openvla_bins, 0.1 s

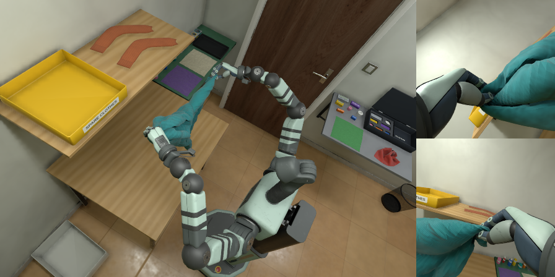R 25 -292 1121, -83 45 34, -53 -83 -17, 0, tips 12 32 105, 18 41 105, 4 41 105, -10 39 102. L -211 -21 890, -58 -16 80, 29 88 38, 0, tips 13 -31 105, 18 -42 106, 2 -41 106, -11 -38 102. Base. Camera 1429, 20 -51 -83

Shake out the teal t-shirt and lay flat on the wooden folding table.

129 124 122 128 128 128 0 128 128 128 128 128 128 128 128 128 128 128 128 129 124 122 128 128 128 0 128 128 128 128 128 128 128 128 128 128 128 128 128 128 128
